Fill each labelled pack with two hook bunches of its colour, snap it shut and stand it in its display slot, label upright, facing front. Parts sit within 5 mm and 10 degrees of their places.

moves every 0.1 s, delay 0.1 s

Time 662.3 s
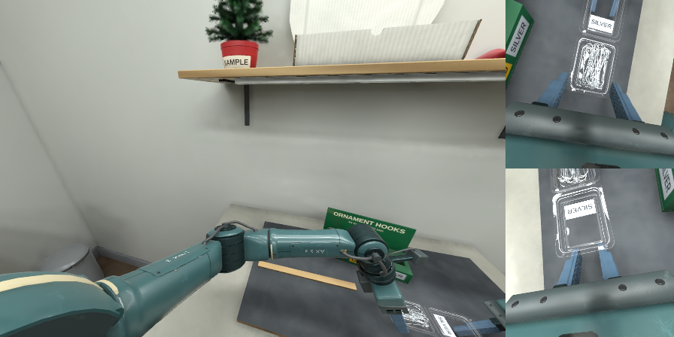C524 R618629298432571519528500596028e623572223 L584621308548587485472500404067e483579319

R496485502 L500517500
R494481502 L500517499
R491479503500501501500 L500516499
R487478504 L500512500
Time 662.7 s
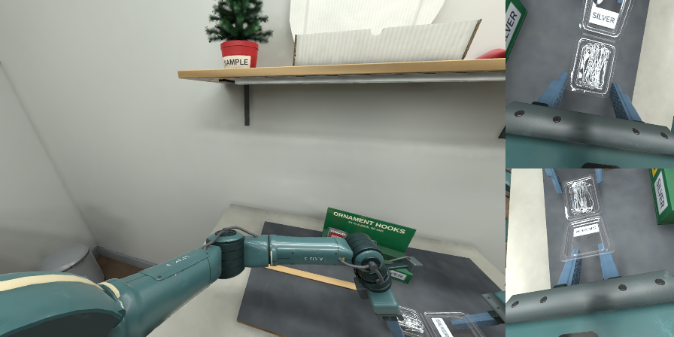C524 R615623299432571519528500596028e624570221 L584628308548587485472499404067e483582318

R482478506 L500508500
R476480507
R472485508e502493499
R470491509
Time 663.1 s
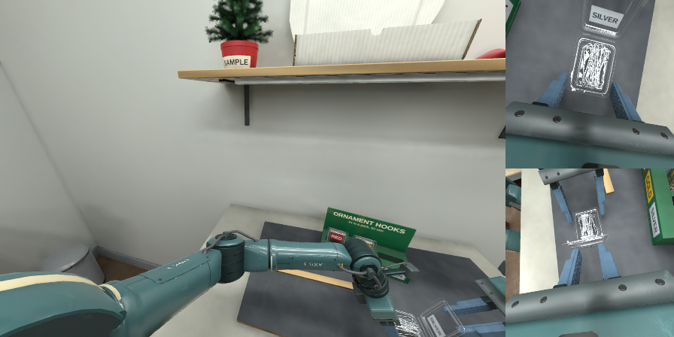C524 R608613302432571520528500596028e625567219 L584631308548587485471500404067e483583317

R469496509
R469502509
R473506508501500500500 L500500500501500500515
R479508506
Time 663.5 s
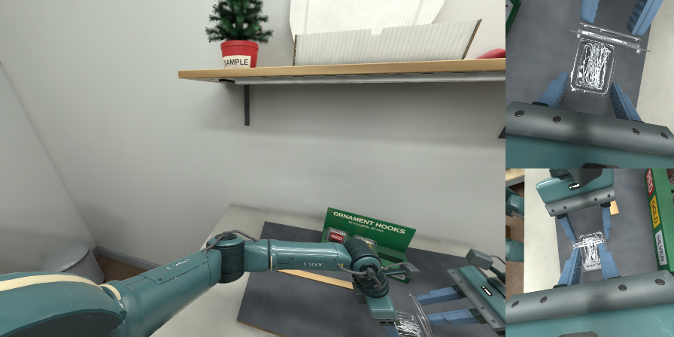C524 R593612306432571520528500596028e625567221 L584631308548587486472500404068e483583317

R484509504
R488511503 L497495501
R490512502 L493488502
R492512502 L489480504
